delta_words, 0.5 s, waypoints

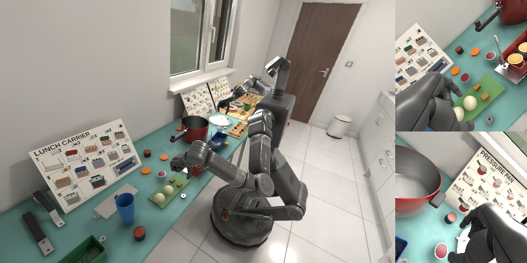R 245 570 1284, -1 100 0, -84 -1 54, 32, tips 15 14 125, 15 79 125, 6 44 74, -10 40 66, -21 40 59. L -14 592 610, 6 100 5, 69 0 -72, 32, tips 15 -15 125, 15 -79 125, 7 -44 74, -10 -40 66, -22 -39 59. Base. Camera 764, 4 51 86, 100 -9 0

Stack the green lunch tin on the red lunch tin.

R right 0 close 1t500500500i500499500m500500500r500500500l500500500 L left 19 away 7 tipnear 1 ccw 1 tipleft 1 close 1t500500500i500500500m500501499r500500500l500500500 B500500500
